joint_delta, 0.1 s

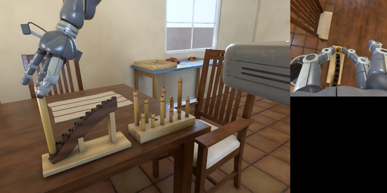R joints -22 47 34 93 -1 36 8, 422 566 268, -18 50 -85, 94 34 0, 15, tips 0 -22 175, 30 95 176, 0 17 178, -30 95 176. Torso joints 866. Camera -145 426 402, 90 -28 -32, -31 -95 -3

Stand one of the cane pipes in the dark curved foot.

R504513505502492485506485t500514495i500500500m500480491r500500500
